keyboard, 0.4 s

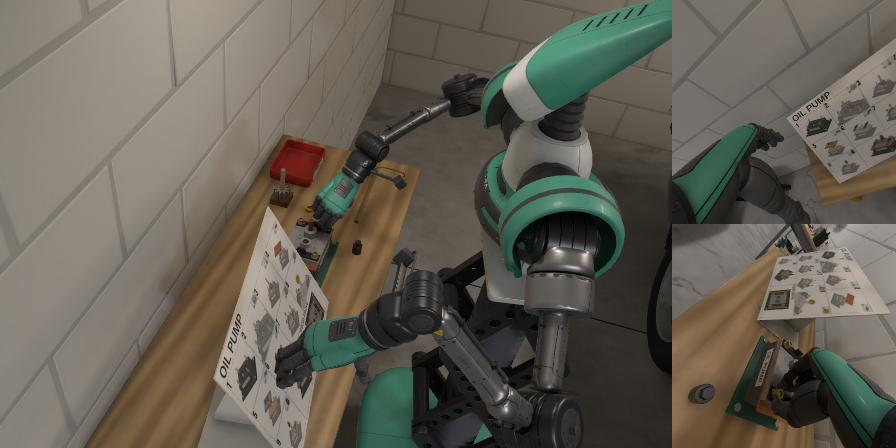R 90 1047 1153, -28 95 13, -43 -1 -90, 4, tips 15 32 125, 16 60 126, 7 44 74, -10 40 66, -21 39 60. L 68 790 553, 0 100 0, 100 0 -9, 96, tips 15 12 123, 21 -106 124, 4 -106 125, -13 -107 122, -28 -104 102. Base. Camera 1132, 7 67 74, 99 -11 0

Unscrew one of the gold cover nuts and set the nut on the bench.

R> f1 q17 x4 thumb 1 9 -3 index 1 -10 -3 middle 0 0 -2 ring 0 0 -3 little -1 0 -3
